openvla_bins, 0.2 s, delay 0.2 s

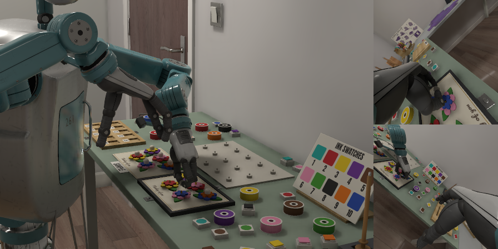R -99 23 1037, 0 96 27, 91 -11 40, 96, tips 15 -12 123, 21 106 124, 4 106 125. L -8 151 1384, 0 96 27, -41 -24 88, 4, tips 17 -32 107, 18 -58 108, 7 -43 72. Base. Camera 564, 0 -96 -27

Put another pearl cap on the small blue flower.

128 128 128 128 128 128 255 128 128 128 128 128 128 128 128 128 128 129 129 128 128 128 8 128 128 128 128 128 128 128 128 128 128 128 128
